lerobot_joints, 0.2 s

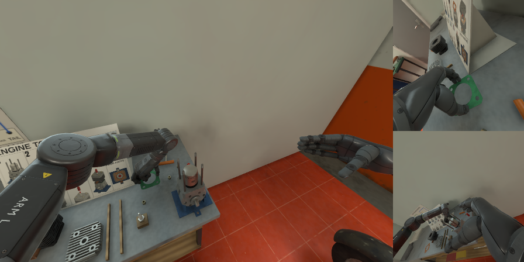R joints 33 125 -64 117 28 58 143, 281 -356 372, 0 99 -17, 100 -1 -7, 96, tips 15 -12 123, 21 106 124, 4 106 125, -13 107 122, -28 104 102. L joints 87 5 -119 57 90 -98 158, 515 138 66, 0 0 -100, 28 -96 0, 64, tips 14 -6 125, 23 -84 126, 6 -87 126, -10 -43 56, -22 -42 51. Torso joints 383. Base. Camera 77 -16 639, 79 -12 -61, -15 -99 0
{"right_j1.pos": 32.6, "right_j2.pos": 124.8, "right_j3.pos": -64.1, "right_j4.pos": 117.0, "right_j5.pos": 27.7, "right_j6.pos": 58.0, "right_j7.pos": 142.9, "right_grip.pos": 100, "right_thumb_x.pos": 15.0, "right_thumb_y.pos": -12.1, "right_thumb_z.pos": 123.1, "right_index_x.pos": 21.1, "right_index_y.pos": 105.7, "right_index_z.pos": 124.2, "right_middle_x.pos": 4.0, "right_middle_y.pos": 106.3, "right_middle_z.pos": 125.3, "right_ring_x.pos": -12.5, "right_ring_y.pos": 106.7, "right_ring_z.pos": 121.6, "right_little_x.pos": -28.1, "right_little_y.pos": 104.4, "right_little_z.pos": 102.2, "left_j1.pos": 87.2, "left_j2.pos": 4.7, "left_j3.pos": -118.9, "left_j4.pos": 56.8, "left_j5.pos": 90.1, "left_j6.pos": -98.5, "left_j7.pos": 158.4, "left_grip.pos": 67, "left_thumb_x.pos": 14.3, "left_thumb_y.pos": -5.9, "left_thumb_z.pos": 124.6, "left_index_x.pos": 23.5, "left_index_y.pos": -83.8, "left_index_z.pos": 125.5, "left_middle_x.pos": 6.4, "left_middle_y.pos": -86.9, "left_middle_z.pos": 125.5, "left_ring_x.pos": -10.0, "left_ring_y.pos": -42.9, "left_ring_z.pos": 55.9, "left_little_x.pos": -22.0, "left_little_y.pos": -42.0, "left_little_z.pos": 50.8, "t1.pos": 382.8, "forward.pos": 0.0, "left.pos": 0.0, "turn_left.pos": 0.0}

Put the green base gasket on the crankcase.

{"right_j1.pos": 32.7, "right_j2.pos": 124.9, "right_j3.pos": -64.1, "right_j4.pos": 117.1, "right_j5.pos": 27.7, "right_j6.pos": 58.0, "right_j7.pos": 142.8, "right_grip.pos": 100, "right_thumb_x.pos": 14.9, "right_thumb_y.pos": -12.0, "right_thumb_z.pos": 123.1, "right_index_x.pos": 21.1, "right_index_y.pos": 105.6, "right_index_z.pos": 124.2, "right_middle_x.pos": 3.9, "right_middle_y.pos": 106.3, "right_middle_z.pos": 125.3, "right_ring_x.pos": -12.6, "right_ring_y.pos": 106.7, "right_ring_z.pos": 121.6, "right_little_x.pos": -28.2, "right_little_y.pos": 104.3, "right_little_z.pos": 102.2, "left_j1.pos": 89.7, "left_j2.pos": 5.8, "left_j3.pos": -118.0, "left_j4.pos": 60.2, "left_j5.pos": 90.3, "left_j6.pos": -100.0, "left_j7.pos": 158.2, "left_grip.pos": 52, "left_thumb_x.pos": 15.6, "left_thumb_y.pos": -22.1, "left_thumb_z.pos": 124.0, "left_index_x.pos": 22.6, "left_index_y.pos": -75.9, "left_index_z.pos": 125.2, "left_middle_x.pos": 6.3, "left_middle_y.pos": -79.8, "left_middle_z.pos": 124.8, "left_ring_x.pos": -10.3, "left_ring_y.pos": -42.3, "left_ring_z.pos": 56.2, "left_little_x.pos": -21.6, "left_little_y.pos": -42.0, "left_little_z.pos": 50.7, "t1.pos": 382.8, "forward.pos": 0.1, "left.pos": -0.1, "turn_left.pos": 0.0}
